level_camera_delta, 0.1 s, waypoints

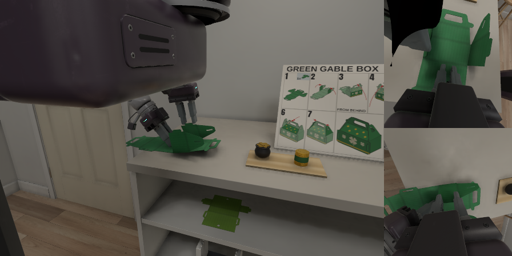R -14 201 730, 18 98 4, 93 -16 -32, 29. L -74 269 698, 60 76 -23, -35 -1 -94, 14. Base. Camera 290, -1 30 95, 100 2 0

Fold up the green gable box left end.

R484497505501499477494 L500501500500499501500 B500499501
